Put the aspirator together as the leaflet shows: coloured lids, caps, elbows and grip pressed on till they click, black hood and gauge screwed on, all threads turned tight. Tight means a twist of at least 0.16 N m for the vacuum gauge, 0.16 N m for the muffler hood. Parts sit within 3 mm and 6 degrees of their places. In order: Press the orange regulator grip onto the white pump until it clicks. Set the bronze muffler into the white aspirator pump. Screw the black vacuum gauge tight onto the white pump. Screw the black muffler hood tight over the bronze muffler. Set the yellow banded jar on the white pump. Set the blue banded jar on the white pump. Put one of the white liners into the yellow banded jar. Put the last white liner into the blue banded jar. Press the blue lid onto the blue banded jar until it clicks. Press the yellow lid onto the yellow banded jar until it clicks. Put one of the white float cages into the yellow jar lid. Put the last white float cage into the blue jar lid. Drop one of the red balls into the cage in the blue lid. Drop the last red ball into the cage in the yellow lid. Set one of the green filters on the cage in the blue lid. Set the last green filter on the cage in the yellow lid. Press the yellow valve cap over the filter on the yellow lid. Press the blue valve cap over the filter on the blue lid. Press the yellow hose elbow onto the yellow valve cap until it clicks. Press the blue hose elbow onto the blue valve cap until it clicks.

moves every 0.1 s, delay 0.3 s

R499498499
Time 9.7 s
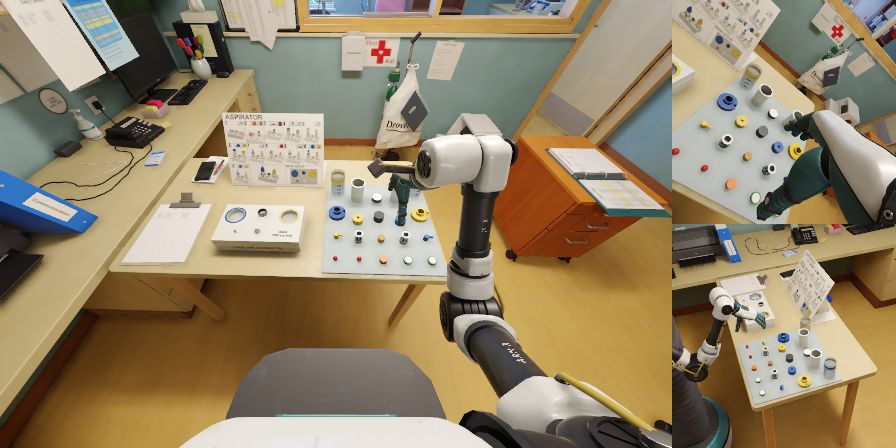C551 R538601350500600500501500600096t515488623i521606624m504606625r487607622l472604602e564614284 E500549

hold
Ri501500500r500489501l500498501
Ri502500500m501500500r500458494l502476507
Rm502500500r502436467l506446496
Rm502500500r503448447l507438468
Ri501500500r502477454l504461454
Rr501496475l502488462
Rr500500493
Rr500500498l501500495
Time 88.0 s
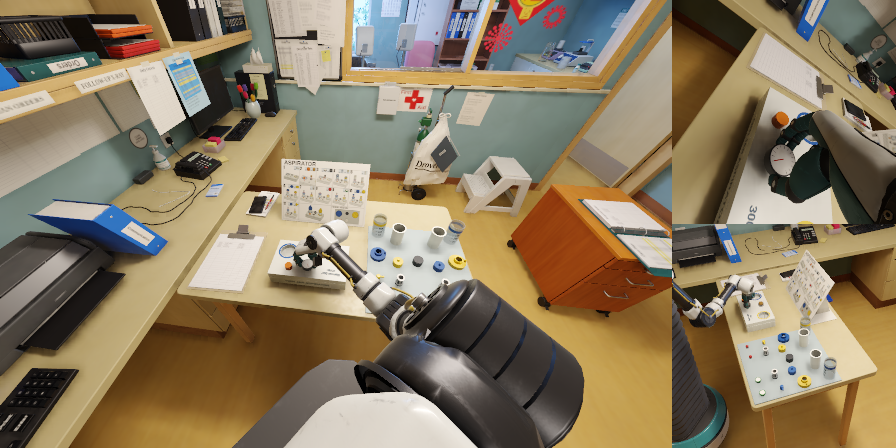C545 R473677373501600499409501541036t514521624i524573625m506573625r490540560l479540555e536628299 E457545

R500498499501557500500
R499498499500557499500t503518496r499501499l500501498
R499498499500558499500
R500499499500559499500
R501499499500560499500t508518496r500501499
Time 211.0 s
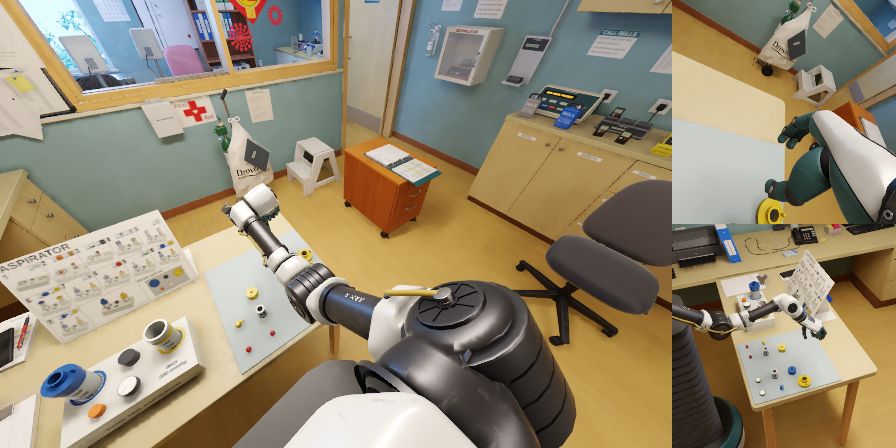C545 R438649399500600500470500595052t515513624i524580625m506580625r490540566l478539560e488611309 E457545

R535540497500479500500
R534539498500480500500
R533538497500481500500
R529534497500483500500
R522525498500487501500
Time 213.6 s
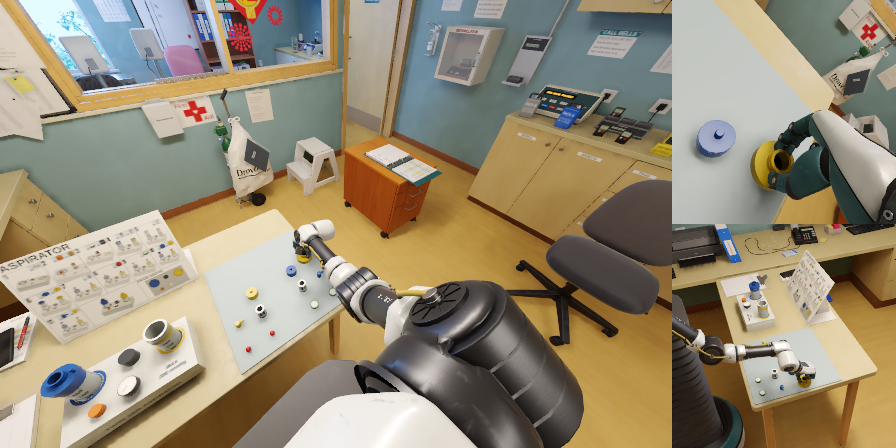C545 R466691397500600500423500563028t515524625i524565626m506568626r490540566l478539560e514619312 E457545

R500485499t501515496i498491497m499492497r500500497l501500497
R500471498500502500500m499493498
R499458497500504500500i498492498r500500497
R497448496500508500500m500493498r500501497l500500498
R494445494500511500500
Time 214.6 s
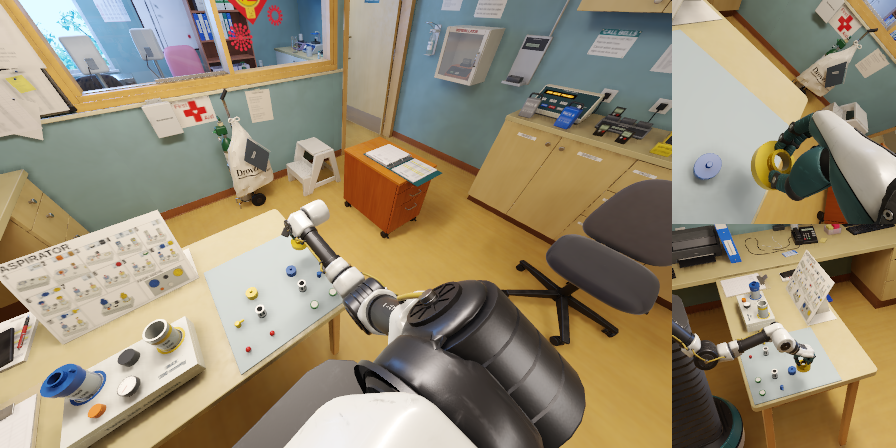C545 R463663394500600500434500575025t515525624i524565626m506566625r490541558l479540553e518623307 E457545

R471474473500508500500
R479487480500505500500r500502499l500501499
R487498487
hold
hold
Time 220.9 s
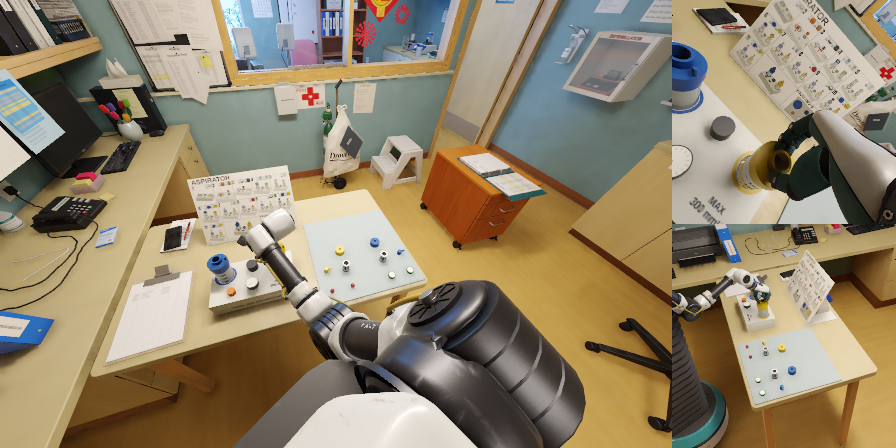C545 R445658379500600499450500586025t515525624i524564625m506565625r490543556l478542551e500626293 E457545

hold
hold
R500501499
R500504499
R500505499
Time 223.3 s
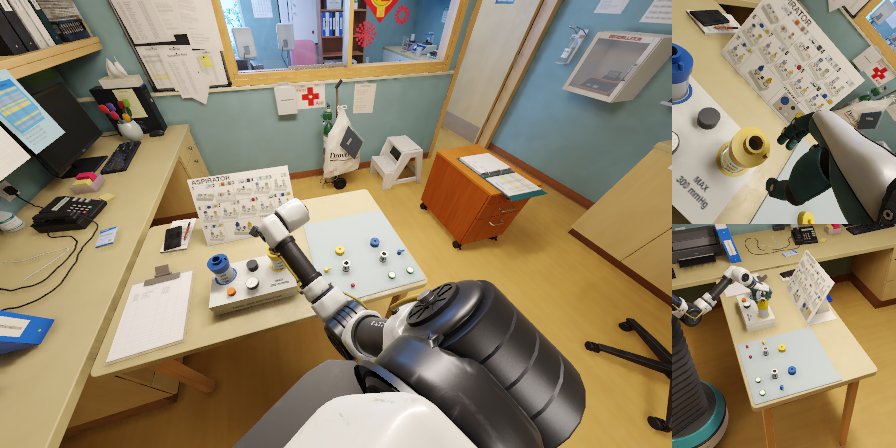C545 R458650380500600500450500586047t515516624i524577626m506578625r490541562l478540557e511628296 E457545

R553521501r500499501
R553522501r500499501
R552525502
R549528502
R543532502
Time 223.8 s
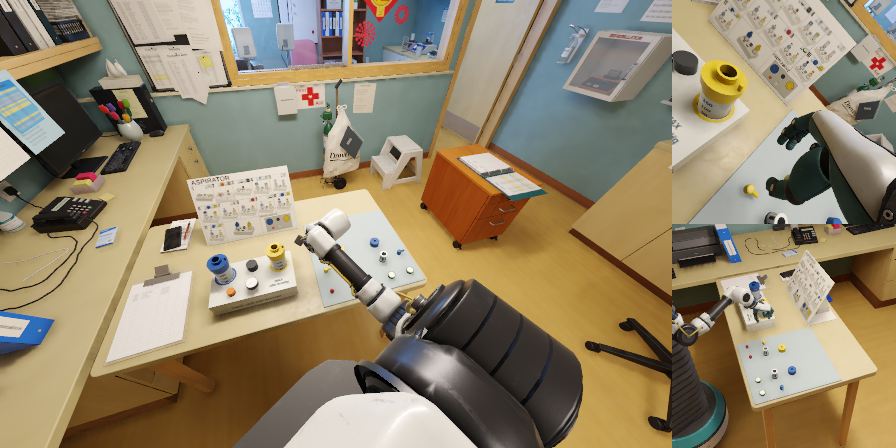C545 R485661381500600500450500586046t515516624i524577626m506578625r490540565l479539559e543629296 E457545

R533533501
R519528500
R508520499
R501510499
hold
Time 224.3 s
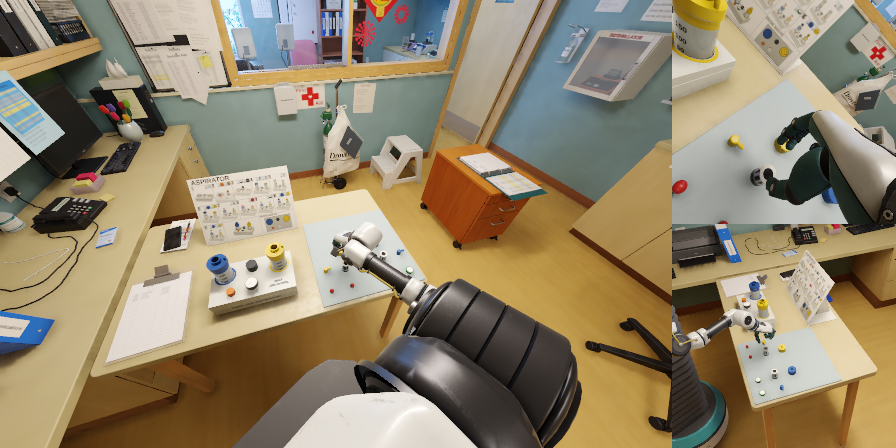C545 R506674382499600500450500586046t515516624i524577626m506578625r490540566l479539559e565621295 E457545

hold
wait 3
R498498500
hold
R499499500
hold
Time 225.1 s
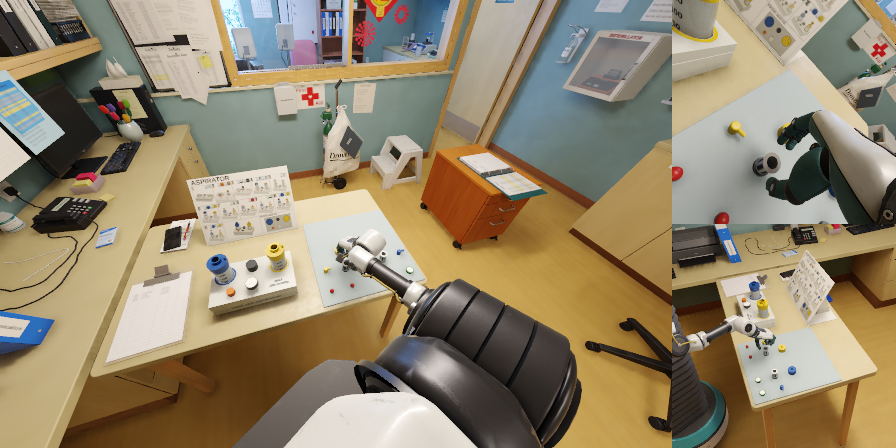C545 R510682382499600500450500586046t515516624i524577626m506578625r490540566l479539559e565622293 E457545

hold
hold
R499503499500500499500t500505500i500494500m500495500
R499507499
R498511499t500505500i500494500m500495500
R498512500t500504500i500494500m500495500
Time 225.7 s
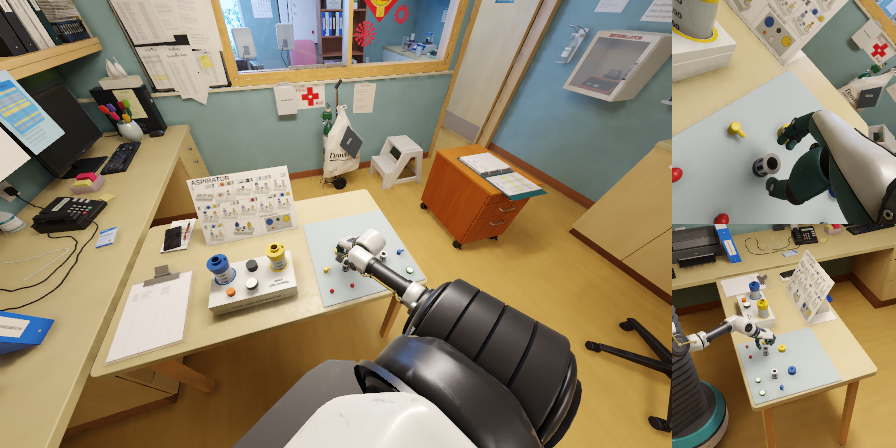C545 R510682382499600500450500586046t515516624i524577626m506578625r490540566l479539559e564622293 E457545

R499512500t500504500i500494500m500495500
R500510499t500504500i500494500m500495500
R500506499t500505500i500494500m500495500
Rt500505500i500494500m500495500
Rt500505500i500494500m500495500
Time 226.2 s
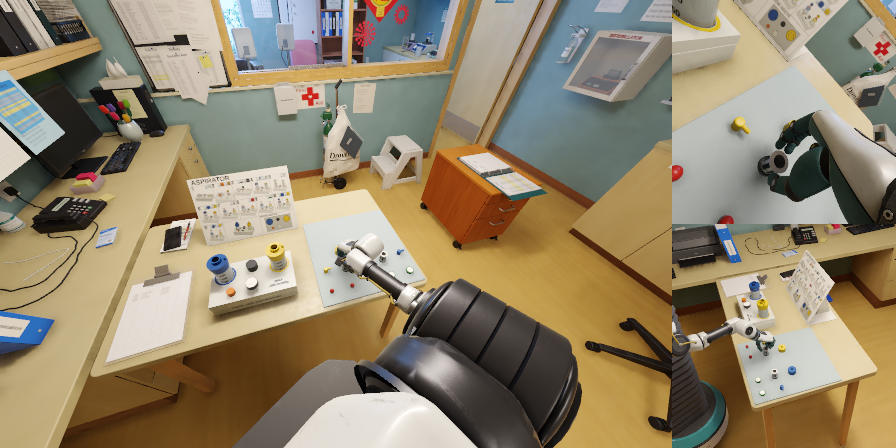C545 R510687382500600500450500586031t515523625i524568626m506570625r490540566l479539559e561624292 E457545

Rt500505500i500493500m500495500
Rt500500499i500498499m500495500
Rm500494500
Rt501507498i499495498m500498499
Rt501509499r500500497l500501498
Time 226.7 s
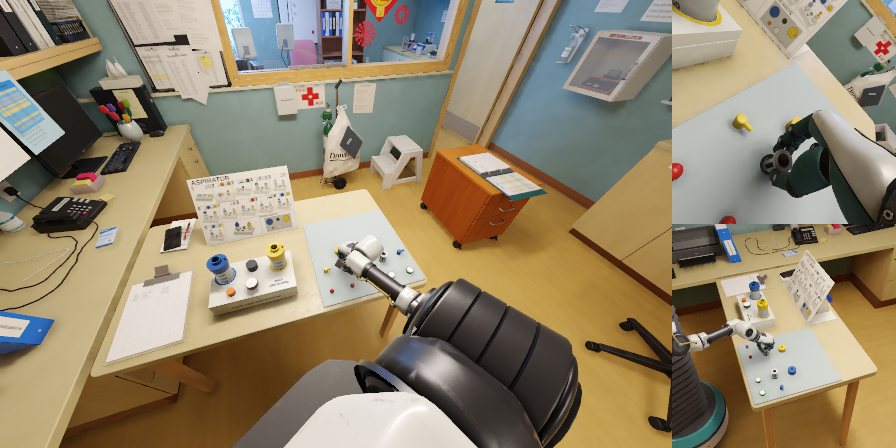C545 R510689382500600500450500586019t515528625i524561627m506562626r490540566l479539559e560625292 E457545

hold
R499498499t500506499r500500497l501500497
R499493499r500501498l500500498
R499486499r500501498
R496474499500499500500
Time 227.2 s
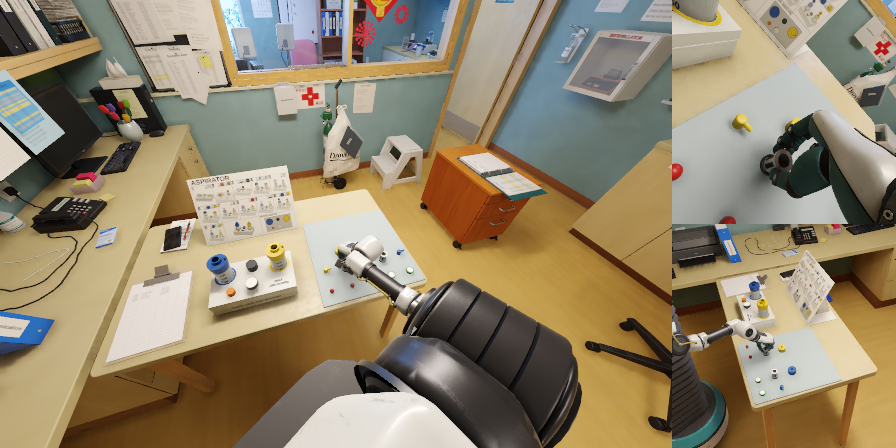C545 R510689382500600500450500586017t515529625i524560626m506561626r490540564l478540558e560625292 E457545

R490464499500498500500
R480457499500497500500
R471456498500495500500
R464458498500494500500t501506499i499495499m500497499r500500499l501501499
R461460497500494500500
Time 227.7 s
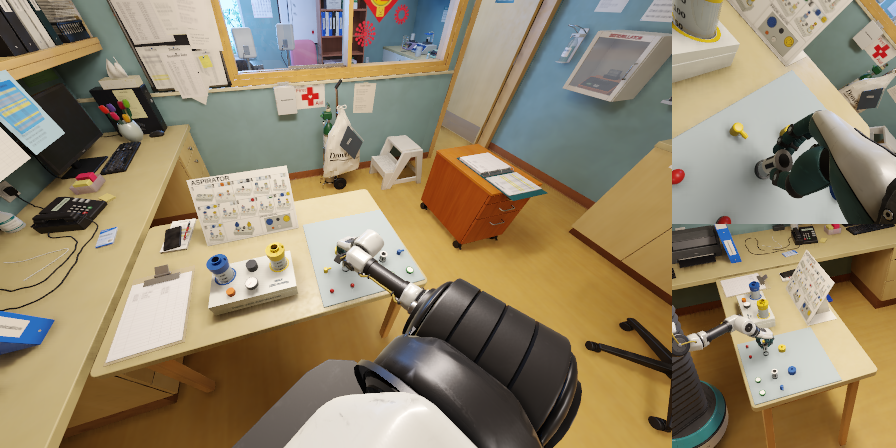C545 R508680382500600500449500586017t515528624i524560626m506562626r490541561l478540556e563622293 E457545

R459462497500495500500
R458465497500495499500t501507499l500500499
R456468497500495499500r500501499
R454470497499494500500
R451474497499494500500
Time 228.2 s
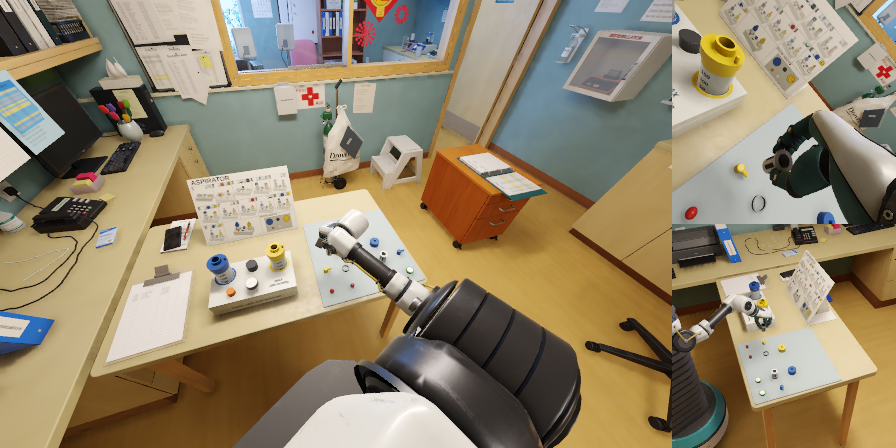C545 R492660381500600501441500581017t515528625i524560626m507561626r490541561l479540555e554624298 E457545

R450478497500494500500
R448483496500495500500
R448486496500495500500
R452491496500496500500
R458495497501497500500
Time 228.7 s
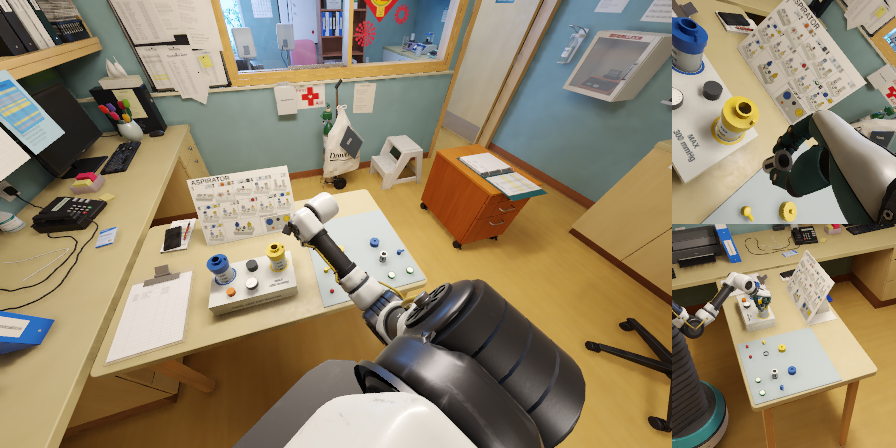C545 R468647380501600500434501575017t515528625i524560626m507561626r490542560l479540554e526627301 E457545

R471500497501498500500
R483503497
R494503498
hold
hold
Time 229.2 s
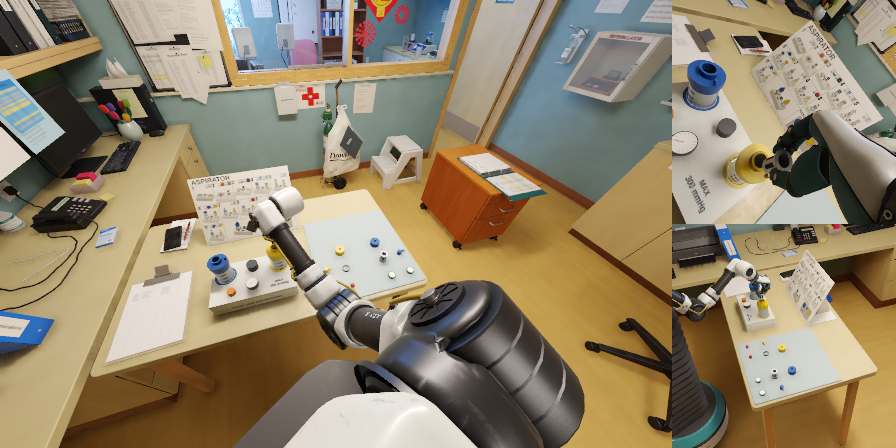C545 R447643379501600500429501570017t515528625i524560626m507561626r490542560l479540554e503623300 E457545

hold
Rt502508498m499497498r500500499l500500499
hold
hold
hold
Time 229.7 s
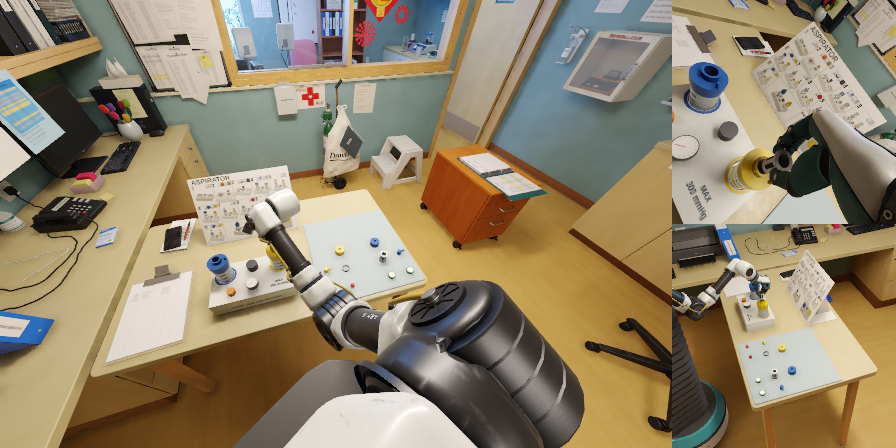C545 R445645379501600500429500570017t515528625i524560626m507561626r490542560l479540554e501623300 E457545

hold
R500501498
R500504499500500501500
R499507499
R500507499
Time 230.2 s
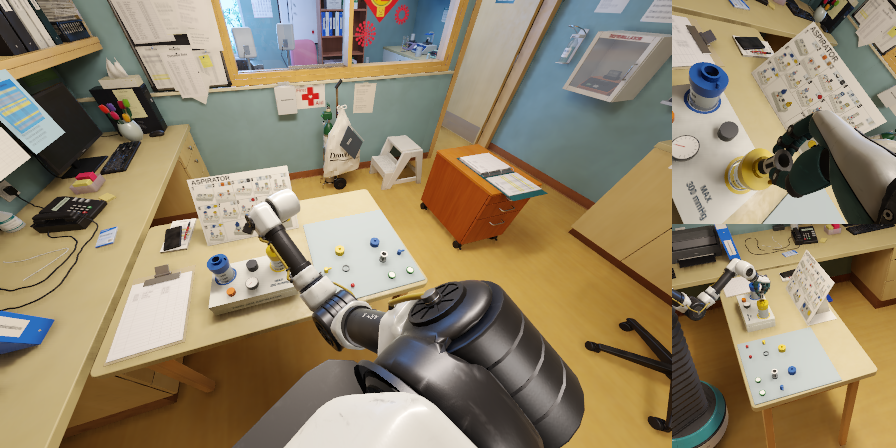C545 R445645379501600500429500570017t516529625i524560626m506561625r490542559l478540553e501623300 E457545

R499507498t500507498i499494498
R500507498
R500509499
R500511499
R500510498
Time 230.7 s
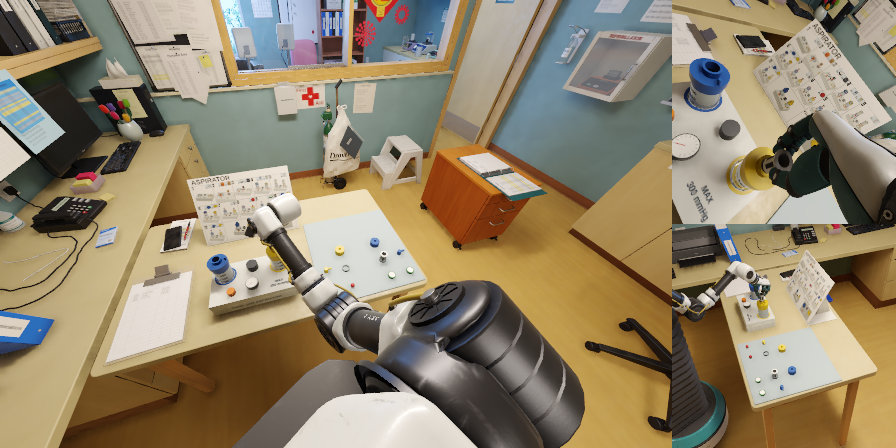C545 R445648379500600500429500570017t516529625i524560626m506561625r490542559l478540553e502624299 E457545

R500507498
R500503498
hold
hold
Rt500506499i499497499m501499500
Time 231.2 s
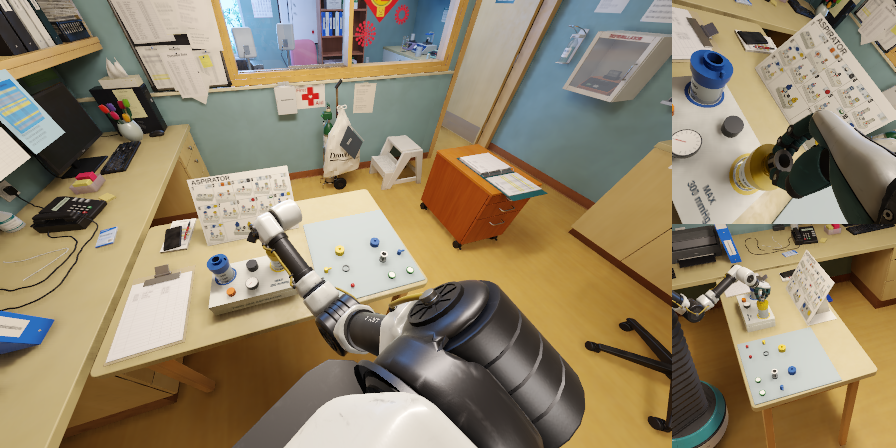C545 R445654379500600500429500570016t515528624i524559626m506561625r490542559l478540553e503625298 E457545

Rt500502500i500499500m500499500
Rt500499500i500501500m500501500
Rt500497500i500503500m499503500
Rt500495500i500505500m500505500
R500496499t500485500i500519499m500515500r500499503l500499502
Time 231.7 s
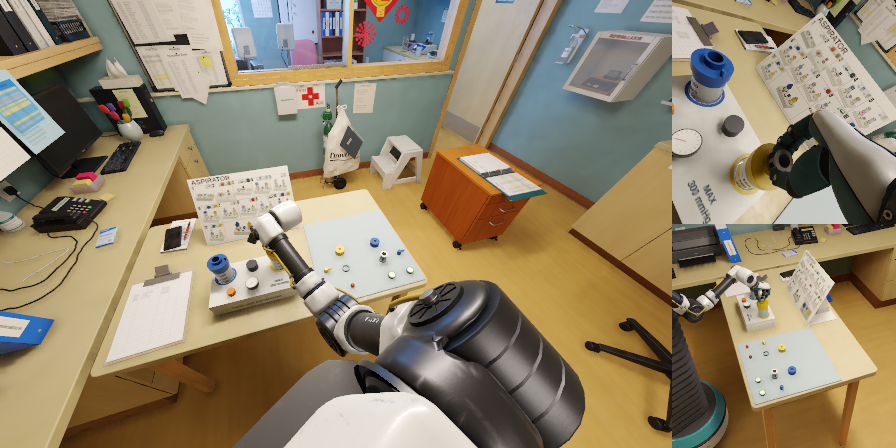C545 R445654379500600500429500570018t515528625i525560626m506561625r490542559l478540553e503625298 E457545

R500491499t500490500i499516499r500499505l501498503
R502484499t500494500i499511499l501498503
R514477500r500500504l501499503
R528475502500499500500
R544485505500497500500m501500500
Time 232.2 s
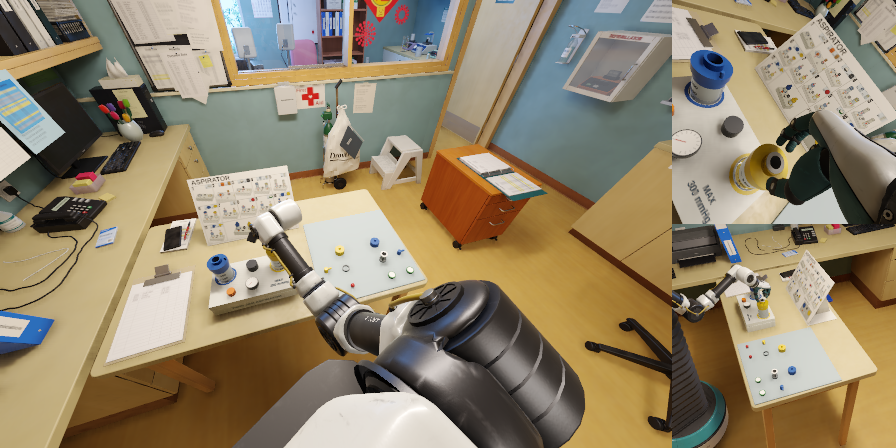C545 R445652379500600500429500570045t515516625i524577625m506576625r490541562l479539556e503625298 E457545

R553497506500496500500r500500501l500500501
R558507507499496500500
R557510506499496500500l500501501
R556513506500496500500
R555514506500496500500l500501501
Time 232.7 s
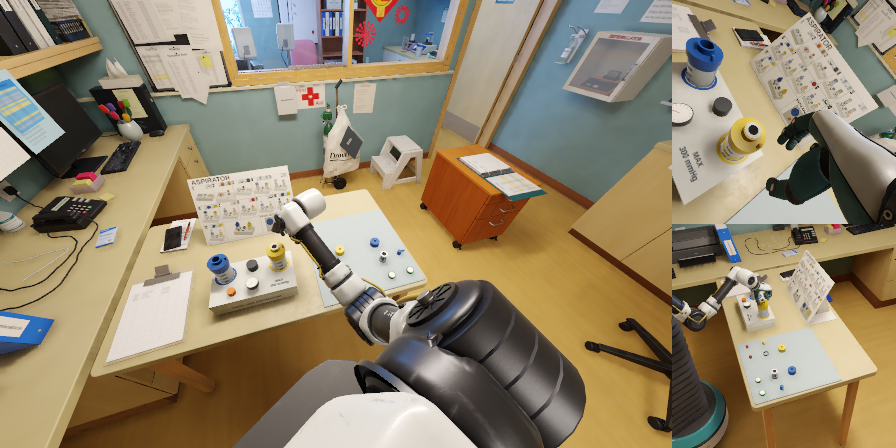C545 R463647382500600500426500567046t515516625i524577625m507577625r491541565l479538558e519626303 E457545

R556515506500496500500
R556515507500496500500
R556515507500496500500
R555514507500496500500
R556515507500496500500
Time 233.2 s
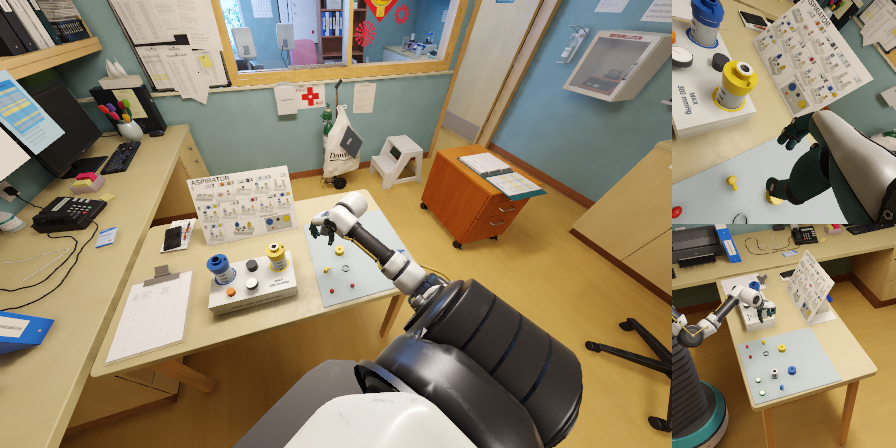C545 R492654385500600500422500562046t515516625i524577625m507577625r491541566l479539559e555619307 E457545

R555515507500496500500
R555516507500496500500
R554517507500496500500
R554519507500496500500
R552522507500496500500
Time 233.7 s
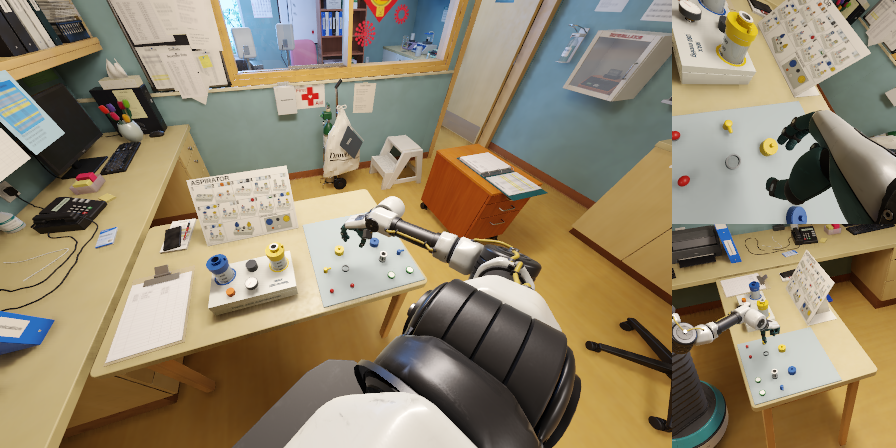C545 R520663388500600500417500556046t515516625i524577625m507577625r491541566l479539559e581597310 E457545

R546526506500497500500
R537529504500497500500
R522525501
R510518500
R502508499
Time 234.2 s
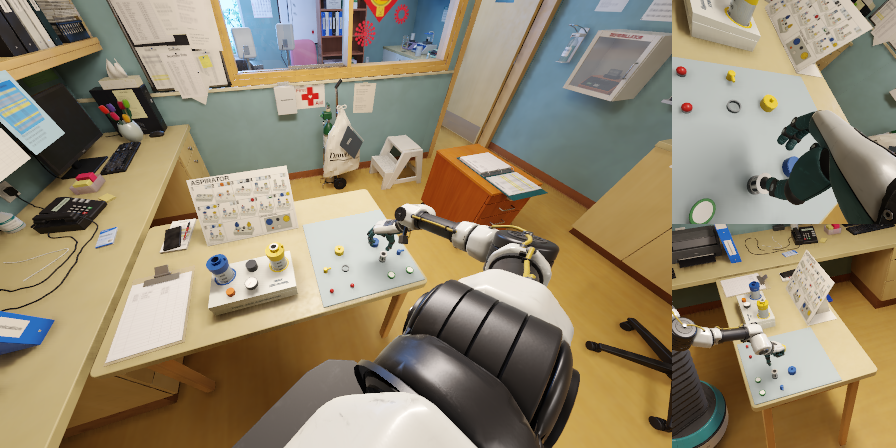C545 R545675392499600500414499551046t515516625i524577625m507577625r491541566l479539559e585588312 E457545

hold
R499498499
hold
hold
hold
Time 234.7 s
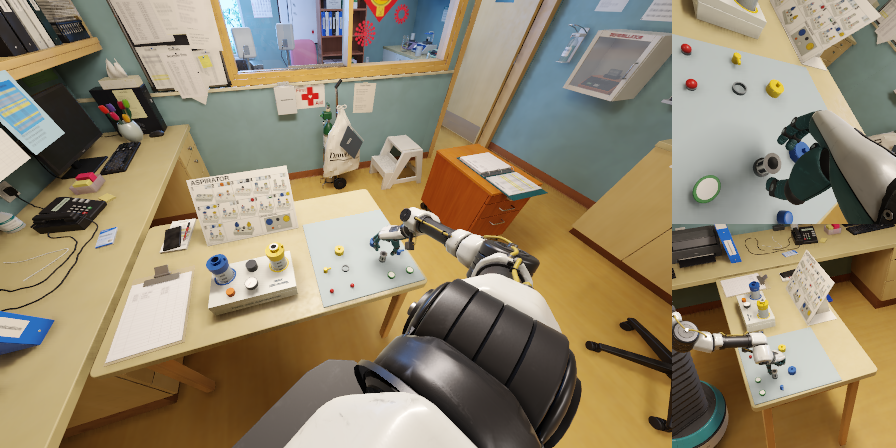C545 R550681392499600500413499550046t515516625i524577625m507577625r491541566l479539559e580595312 E457545

hold
R498497499
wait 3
R499503500t500506500i500495500m500495500
R498507500500500499500
R497512499m500495500
R498512499t500505500i500496500m500495500
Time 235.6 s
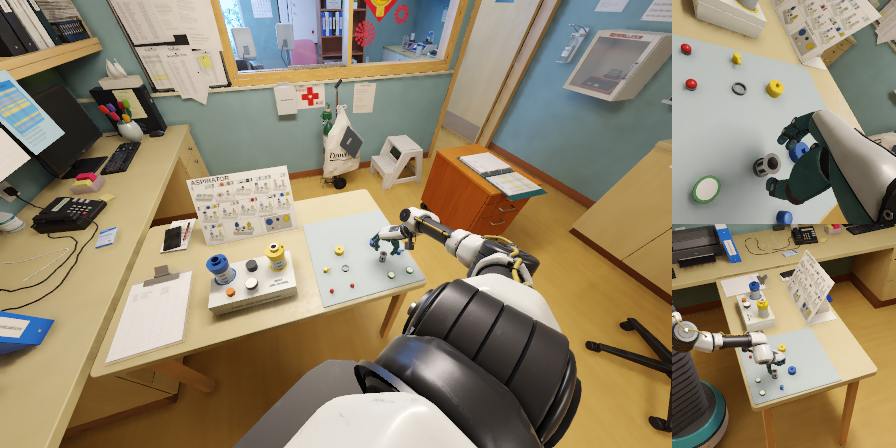C545 R550681392500600500413500550046t515516625i524577625m507577625r491541566l479539559e580595312 E457545

R499512499t500505500i500496500m500495500
R499509499t500505500i500496500m500495500
R499505499t500505500i500496500m500495500
R499501499t500505499i500496500m500495500
Rt500505499i500496500m500495500
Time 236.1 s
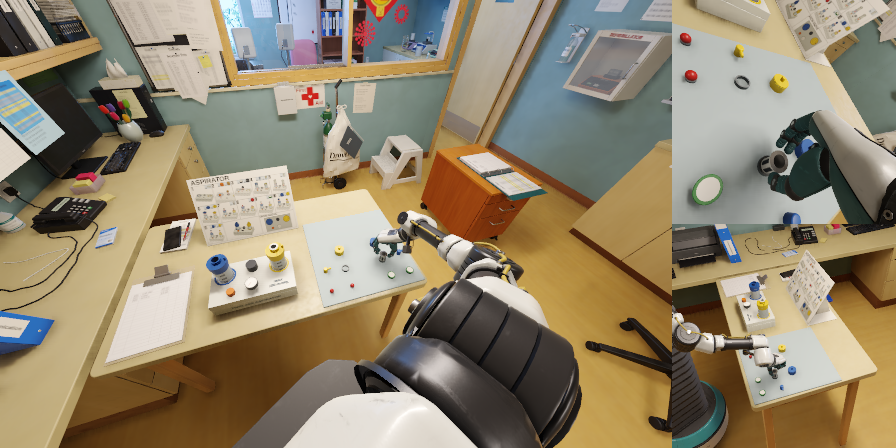C545 R550687393500600500413500550031t515524625i524571625m507569625r491541566l479539559e575601312 E457545

Rt500505500i500496500m500495500
Rt500499500i500496500m499500500
Rt500498500i500496500m500501500
Rt500503499i500499500m500498499
Rt501508499m500496499r499500498l500500498
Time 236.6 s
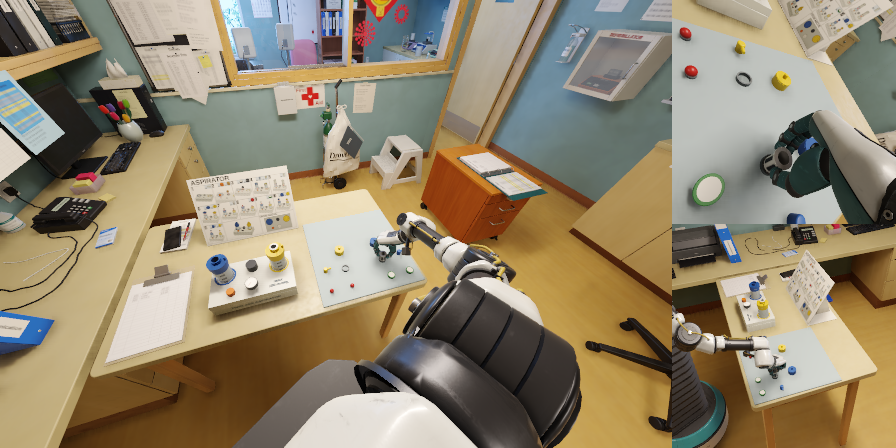C545 R549689393500600500413500550019t515530624i524565625m507563626r491541566l479539559e573602313 E457545

Rt501508499r499500497
R499497498t500505499l500500497
R499491499i499498499r500500497
R498484499i499497499r500501498l500501498
R492473497r500501498
